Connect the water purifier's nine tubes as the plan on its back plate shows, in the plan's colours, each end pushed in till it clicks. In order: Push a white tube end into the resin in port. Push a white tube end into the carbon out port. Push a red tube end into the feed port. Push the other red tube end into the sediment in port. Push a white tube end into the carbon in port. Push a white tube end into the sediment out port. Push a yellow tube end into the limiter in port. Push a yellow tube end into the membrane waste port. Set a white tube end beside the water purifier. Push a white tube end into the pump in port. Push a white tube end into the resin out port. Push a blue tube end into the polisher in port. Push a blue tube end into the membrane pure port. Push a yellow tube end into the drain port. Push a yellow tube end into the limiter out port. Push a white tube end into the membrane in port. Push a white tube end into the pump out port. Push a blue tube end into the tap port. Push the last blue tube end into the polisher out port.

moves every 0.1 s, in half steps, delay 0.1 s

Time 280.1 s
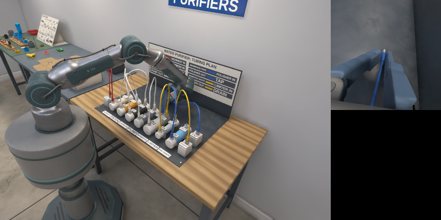C535 R513677534468577555577487563012e464569469

R499448492498502501500
R503430480492504503500
R513418455479510508500
R522412430468516511500
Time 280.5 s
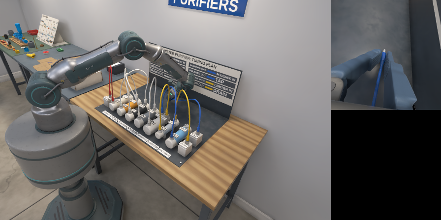C535 R514666531468579553578491561012e461560467

R530414408460524513500
R533424397453530512500
R536436393449534513500
R536446395446536510500
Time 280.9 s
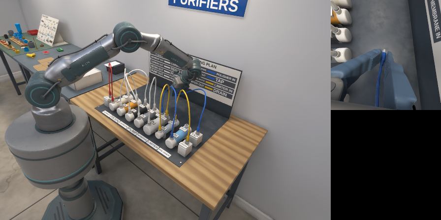C535 R520650513469588535588514545012e459552461

R537454395443538505500
R538458393442542501500
R534460392442546499500
R532466392441550497500
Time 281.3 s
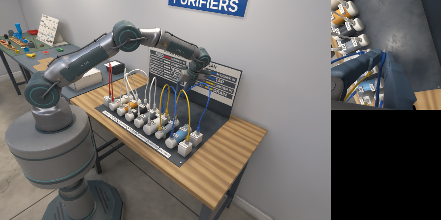C535 R529641491471595508595528510012e460552458

R525474392439552493500
R517484390437552492500
R509498392439552491500
R504512397441550491500
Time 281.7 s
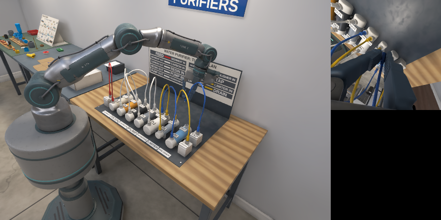C535 R534636469472594479591519464012e462556456

R499530414450542491500
R495542437460532492500
R495548462475518496500
R495546481488508497500
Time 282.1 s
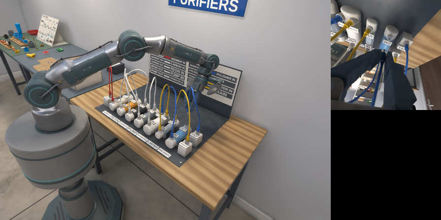C535 R534643453468585459578499437012e466563456

R495536494
R494524499
R496510501
R498502501
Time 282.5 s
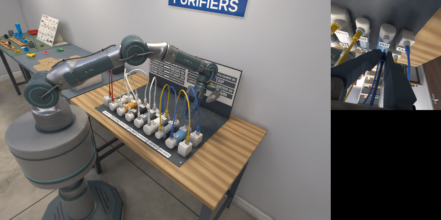C535 R534650451468584457577496436012e467565456

hold
R496498501
hold
hold
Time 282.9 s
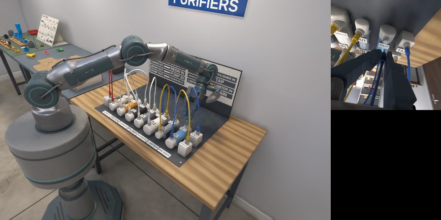C535 R534651452468584457577496436012e467566456

hold
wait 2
R498502501
R500506503502500499500
R501514504503500497500
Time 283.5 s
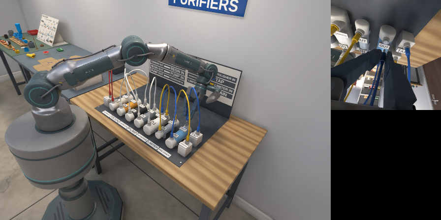C535 R534652452469585457577496436012e467566456

R499516506505500496500
R498520504
R498518501
R497520500
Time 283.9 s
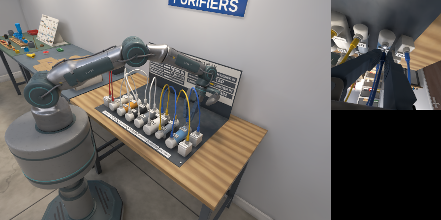C535 R535656453469586459577496436012e468568456

R497520500
R496522501
R496528501
R496536501
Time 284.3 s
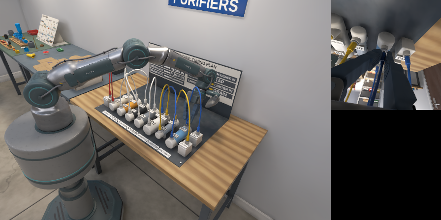C535 R535659452469586458577496436012e468570457

R496538501
R496538501
R496536501
R496524501
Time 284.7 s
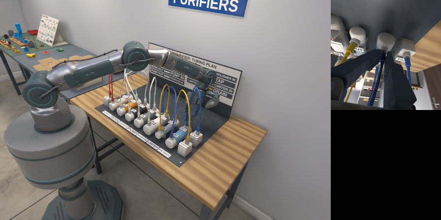C535 R535659453469585458577496436012e469572457

R496510501
R496502501
R496496501
hold
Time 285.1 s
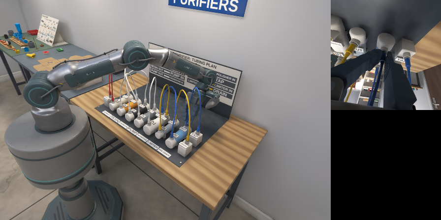C535 R535660453469586458577496436012e468571457

hold
R496506501
R496516501503500497500
R496526501505500496500
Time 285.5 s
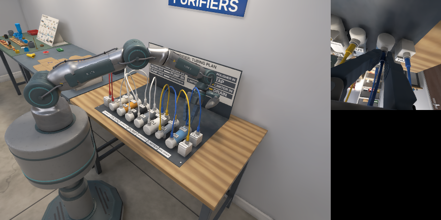C535 R535660453470586459577496436012e468570457

R496532501506502495500
R496534501509502495500
R494534499509500495500
R494532500506500495500
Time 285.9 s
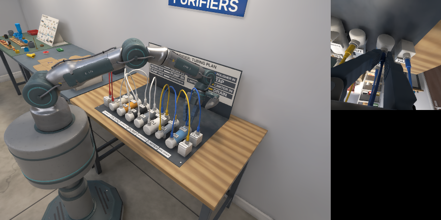C535 R535660453472588462576496435012e468568456

R494528499
R494518499
R494506499
R494498499
